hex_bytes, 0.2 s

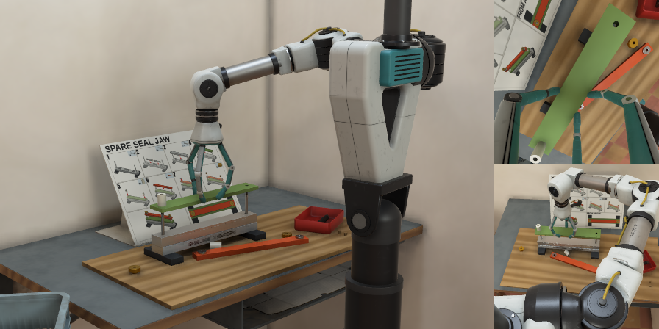R -105 518 1932, -1 100 1, 68 1 -73, 57, tips 0 -44 199, 24 17 198, -26 16 198. Base. Camera 674, 0 22 98, 100 0 0

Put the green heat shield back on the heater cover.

804802872800800800C33800800800800800800800800800800800800
